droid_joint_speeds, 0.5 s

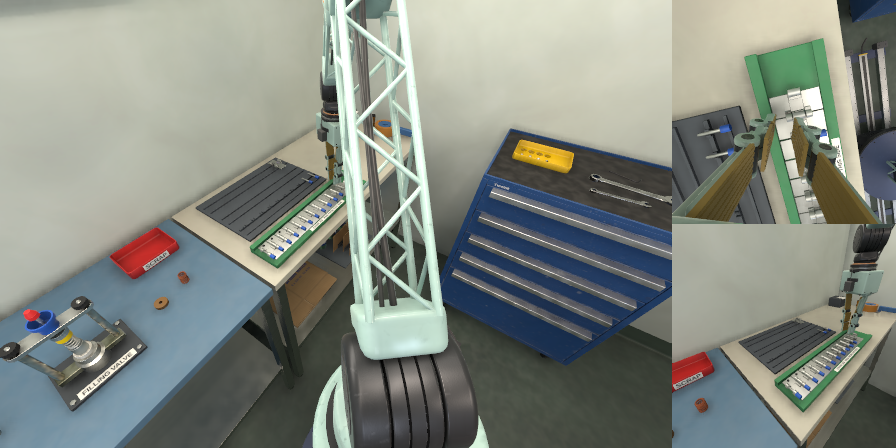R joints 48 46 95 0 40 -118, 581 -621 73, 0 0 -100, -94 35 0, 26. Torso joints 153. Camera 27 144 726, 42 -58 -70, -81 -58 0

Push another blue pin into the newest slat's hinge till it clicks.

[-0.12, 0.06, -0.10, 0.00, 0.04, 1.56, 0.85, 0.000]
